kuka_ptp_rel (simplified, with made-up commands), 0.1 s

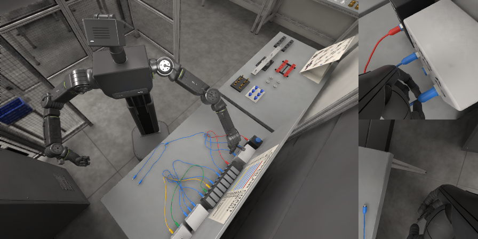R joints -23 55 9 102 88 -66 78, 370 -339 136, 9 93 -36, 29 -37 -88, 10, tips 14 23 91, 14 55 92, 6 37 62, -8 34 55, -18 33 50. L joints 53 54 -83 40 80 -51 125, 510 576 52, 49 -25 -84, 50 -71 50, 0, tips 10 -32 90, 17 -46 92, 6 -38 53, -8 -37 47, -18 -35 43. Torso joints 933. Base. Camera 725 119 1160, -45 13 -89, 24 97 2

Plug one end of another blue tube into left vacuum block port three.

R: PTP_REL {A1 -0.11, A2 -0.01, A3 0.09, A4 0.03, A5 0.03, A6 0.01, A7 -0.04}
L: PTP_REL {A1 -0.16, A2 1.07, A3 -0.24, A4 2.16, A5 -0.61, A6 0.02, A7 1.44}
L: SET_thumb({thumb_x -0.4, thumb_y 6.5, thumb_z 2.0})
L: SET_index({index_x -0.9, index_y -7.0, index_z 2.0})
L: SET_middle({middle_x 0.0, middle_y 0.5, middle_z 3.1})
L: SET_ring({ring_x 0.1, ring_y 0.6, ring_z 2.8})
L: SET_little({little_x 0.4, little_y 1.5, little_z 2.0})
SET_base({forward 0.3, left 0.2, turn_left -0.05})
